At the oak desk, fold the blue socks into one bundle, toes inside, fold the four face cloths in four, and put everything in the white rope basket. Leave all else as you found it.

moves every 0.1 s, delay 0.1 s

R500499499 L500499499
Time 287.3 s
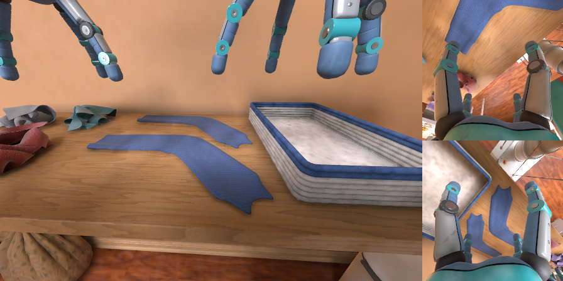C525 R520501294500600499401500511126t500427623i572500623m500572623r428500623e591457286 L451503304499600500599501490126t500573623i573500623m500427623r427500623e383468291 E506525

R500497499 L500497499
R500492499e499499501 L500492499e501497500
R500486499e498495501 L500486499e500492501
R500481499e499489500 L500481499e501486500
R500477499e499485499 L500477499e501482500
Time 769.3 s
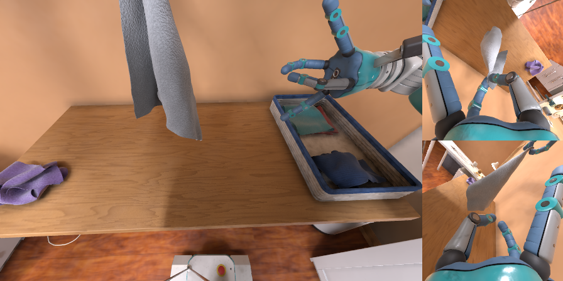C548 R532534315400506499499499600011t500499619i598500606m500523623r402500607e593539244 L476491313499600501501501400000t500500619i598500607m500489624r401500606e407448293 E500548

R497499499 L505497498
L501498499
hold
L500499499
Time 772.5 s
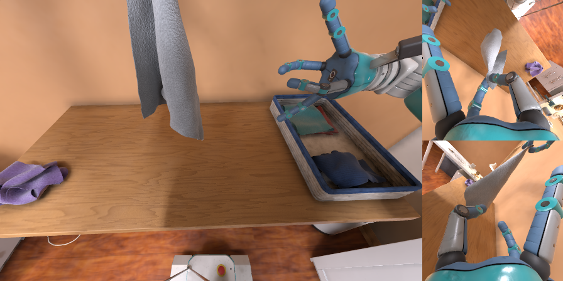C548 R531534315400504499499500600033t500477623i598500606m500523623r402500607e592540244 L478491313499600501501501400000t500500619i598500607m500489624r401500606e410447294 E500548

hold
hold
R499499499 L500498500499498500500
L500498500499495500500
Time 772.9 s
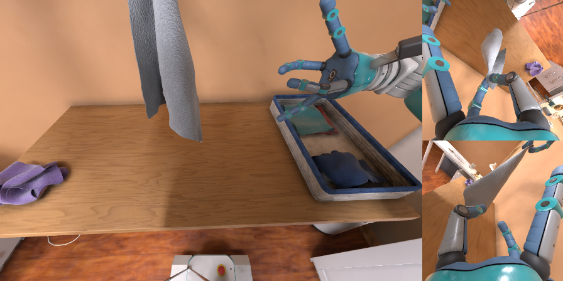C548 R531534315400504499499500600033t500477623i598500606m500523623r402500607e592540244 L478491313499600500501500400000t500500619i598500607m500489624r401500606e410447294 E500548

R498499499 L500499500500491500500
R497499499 L500499500501489500500
R496499498 L500498500500487500500
R496499498 L500497500500485500500
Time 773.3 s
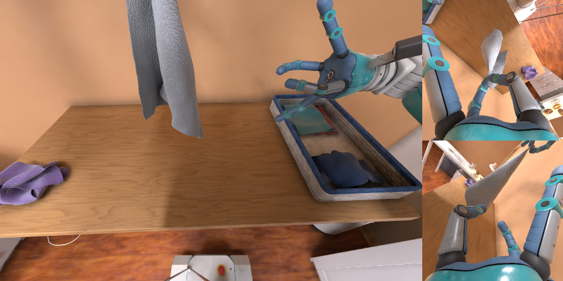C548 R530534315400504499499500600033t500477623i598500606m500523623r402500607e591540244 L478491313499600500515500401000t500500619i598500607m500489624r401500606e410447294 E500548

R497500499 L500498501500484500500
R497500499 L500498501500484500500
R496499499 L500498501500484500500
R496499499 L500498501500484500500
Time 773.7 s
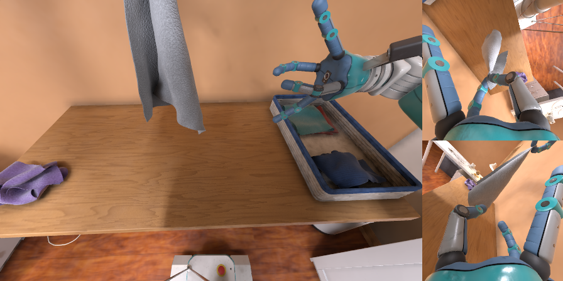C548 R529535315400504499499500600033t500477623i598500606m500523623r402500607e590541244 L478490314499600500541500409000t500500619i598500607m500489624r401500606e410446294 E500548

R496499499 L500498501500485500500e500494498
R497499499 L500498501500485500500
R497499498 L500497501501484500500
R496499498 L500498500500484500500
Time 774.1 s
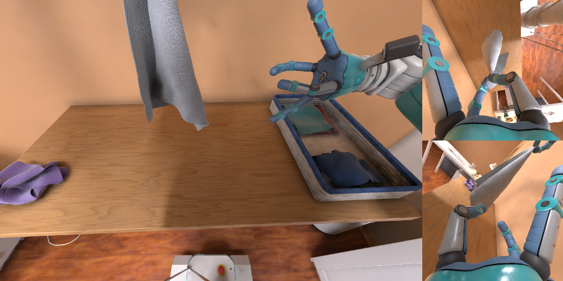C548 R529533315400504500500500600033t500477623i598500606m500523623r402500607e591540244 L480488316499600500561500421000t500500619i598500607m500489624r401500606e413442294 E500548

R496500499 L500498500500485500500
R497500499 L500498501500485500500
R497499499 L500498501500484500500
R497499499 L500498501500484500500
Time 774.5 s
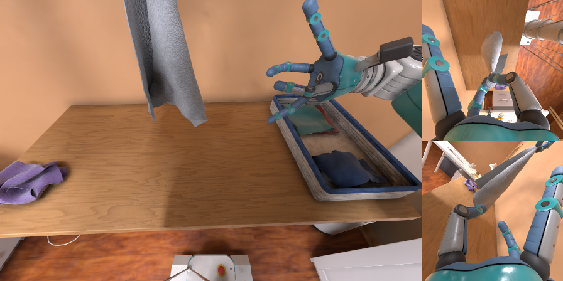C548 R528534315400504500500500600033t500477623i598500606m500523623r402500607e591540244 L480488316499600500576500435000t500500619i598500607m500489624r401500606e413442294 E500548

R496499499 L500498501500484500500
R496500499 L500498501500485500500
R497500498 L500498501501485500500
R497499498 L500497501501485500500
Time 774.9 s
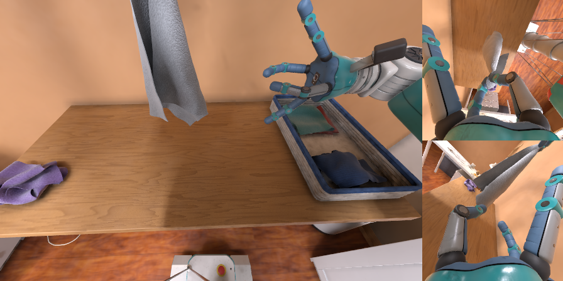C548 R526534315400504500500500600033t500477623i598500606m500523623r402500607e590540244 L480488317500600500589500455000t500500619i598500607m500489624r401500606e413441294 E500548

R497499498 L500497500500484500500
R497499499 L500498500500484500500
R497500499 L500498501500485500500
R497500499 L500498501500485500500
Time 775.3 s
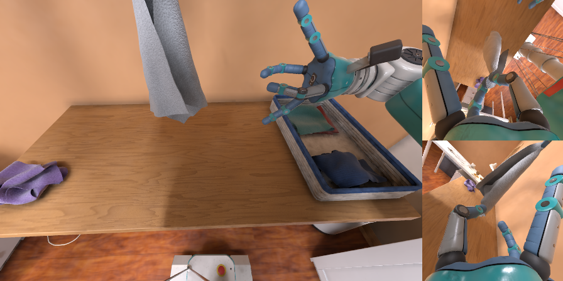C548 R525534314400504500500500600033t500477623i598500606m500523623r402500607e589540244 L480487318500600500598500480000t500500619i598500607m500489624r401500606e413439293 E500548

R497500498 L500498501500484500500
R497499498 L500498501500484500500
R497499499 L500498501500485500500
R497499499 L500498500500485500500
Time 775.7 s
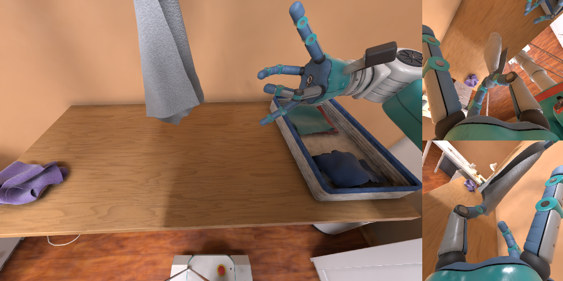C548 R523535314400504500500500600033t500477623i598500606m500523623r402500607e588541243 L480487319500600500600500504000t500501619i598500607m500489623r401500606e414439293 E500548

R497499499 L500498500500486500500
R498500498 L500498501500488500500
R498500498 L500498500500491500500
L500498500500493500500
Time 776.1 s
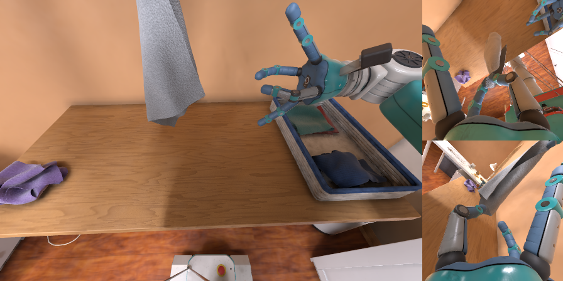C548 R523535314400504500500500600033t500477623i598500606m500523623r402500607e588541243 L480487320500600500598500521000t500501619i598500607m500489623r401500606e414438293 E500548

hold
L500498499
hold
hold
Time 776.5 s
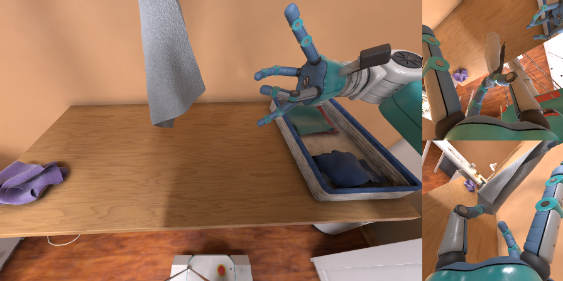C548 R522535314400504500500500600033t500477623i598500606m500523623r402500607e588541243 L480487320500600500597500526000t500501619i598500607m500489623r401500606e414438293 E500548

hold
hold
hold
hold
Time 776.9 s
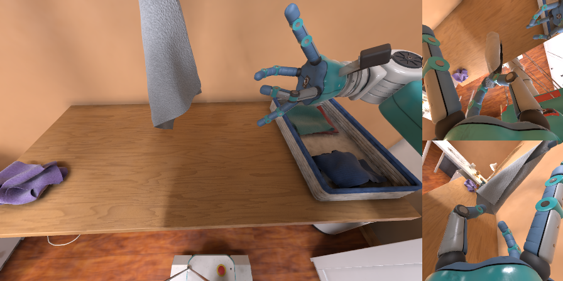C548 R522535314400504500500500600033t500477623i598500606m500523623r402500607e588541243 L480487320500600500597500526000t500501619i598500607m500489623r401500606e414438293 E500548

hold
hold
hold
hold
hold
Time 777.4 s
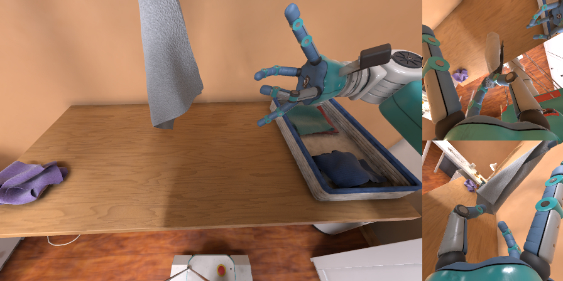C548 R522535314400504500500500600033t500477623i598500606m500523623r402500607e588541243 L480487320500600500597500525000t500501619i598500607m500489623r401500606e414438293 E500548

hold
hold
hold
hold
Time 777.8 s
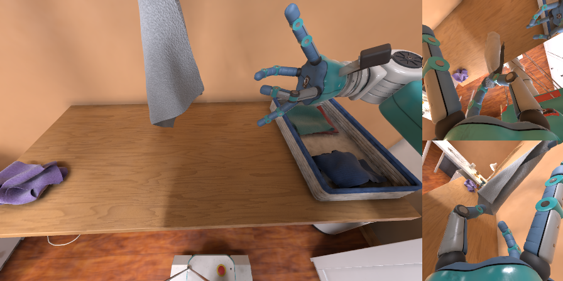C548 R522535314400504500500500600033t500477623i598500606m500523623r402500607e588541243 L480487320500600500597500525000t500501619i598500607m500489623r401500606e414438293 E500548

hold
hold
hold
hold
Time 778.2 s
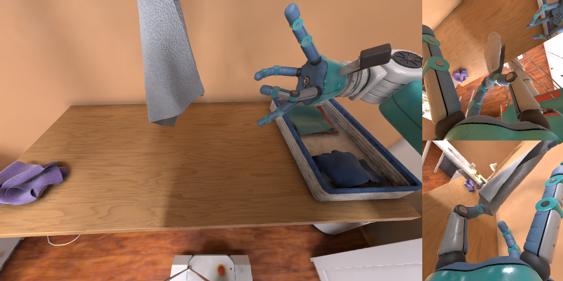C548 R522535314400504500500500600033t500477623i598500606m500523623r402500607e588541243 L480487320500600500597500525000t500501619i598500607m500489623r401500606e414438293 E500548

hold
hold
hold
R496499500500499500500
R492500501500498499500
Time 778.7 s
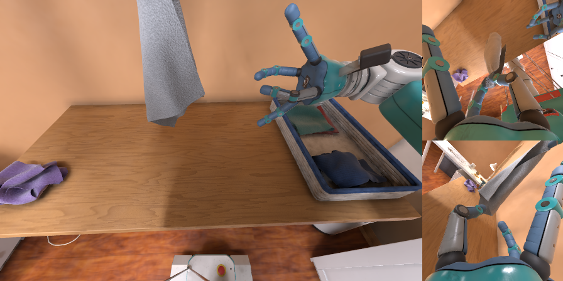C548 R522535314400504500500501600033t500477623i598500606m500523623r402500607e588541243 L480487320500600500597500525000t500501619i598500607m500489623r401500606e414438293 E500548

R488501502500496499500
R485502503500496499500
R482502503500495499500
R480502502500494499500
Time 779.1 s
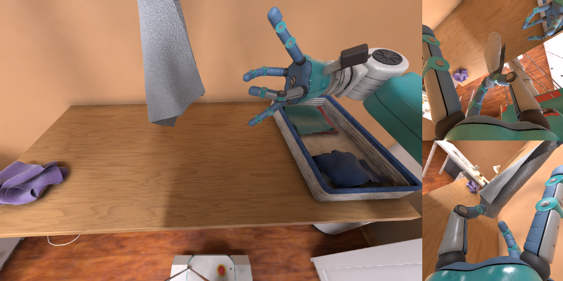C548 R517536315400505494494501600033t500477623i598500606m500523623r402500607e585540247 L480487320500600500597500525000t500501619i598500607m500489623r401500606e414438293 E500548

R479501501501494499500
R479501500501494499500
R479501499500495499500
R480501499500496498500
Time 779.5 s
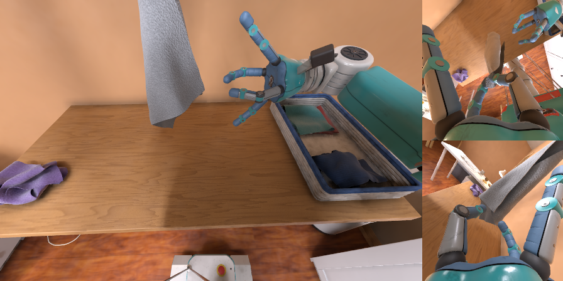C548 R507538316401506485485500599033t500477623i598500606m500523623r402500607e581538253 L480487320500600500597500525000t500501619i598500607m500489623r401500606e414438293 E500548

R480500498500497498500
R479499496500498499500
R481499495500498500500
R484499495
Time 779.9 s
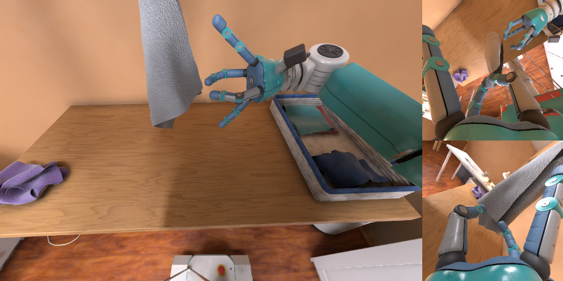C548 R498538315402508481481501598033t500477623i598500606m500523623r402500607e576537257 L480487320500600500597500525000t500501619i598500607m500489623r401500606e414438293 E500548

R488499495501499499500
R491499496
hold
R499499498
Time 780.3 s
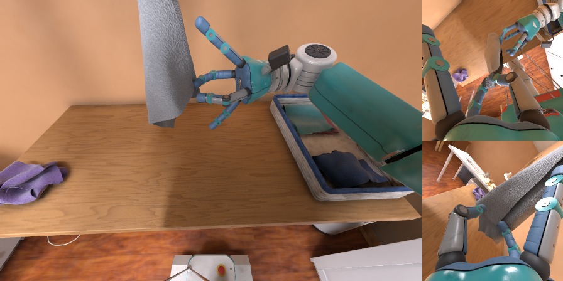C548 R494538313403509479479500598033t500477623i598500606m500523623r402500607e573537257 L480487320500600500597500525000t500501619i598500607m500489623r401500606e414438293 E500548

hold
hold
hold
hold
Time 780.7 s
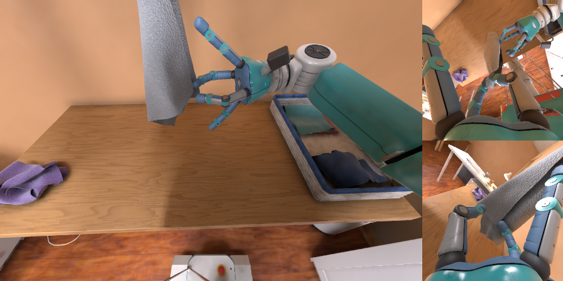C548 R493538313403509479479500598033t500477623i598500606m500523623r402500607e573537257 L480487320500600500597500525000t500501619i598500607m500489623r401500606e414438293 E500548

hold
hold
hold
hold
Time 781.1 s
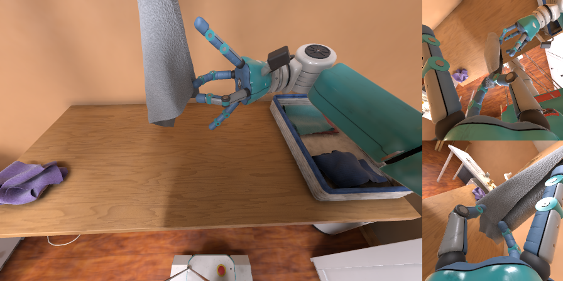C548 R494538313403509479479500598033t500477623i598500606m500523623r402500607e573537257 L480487320500600500597500525000t500501619i598500607m500489623r401500606e414438293 E500548

hold
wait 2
Rm500505500
Rm500514500
hold
